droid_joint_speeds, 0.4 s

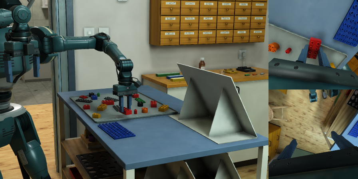R joints 118 51 -94 117 -66 98 -113, 368 -194 287, 0 0 -100, 0 100 0, 110. L joints 94 65 -110 101 -92 73 10, 442 350 53, 0 0 -100, -44 -90 0, 30. Torso joints 432. Base. Camera 1318 -1042 503, -50 84 -21, 86 51 0

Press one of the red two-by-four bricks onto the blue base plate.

[0.00, 0.00, 0.00, 0.01, 0.00, 0.00, 0.01, 0.00, -0.03, -0.81, 0.12, -0.50, 0.18, 0.06, 0.14, 0.81, 0.000, 0.000, 0.000, 0.000]
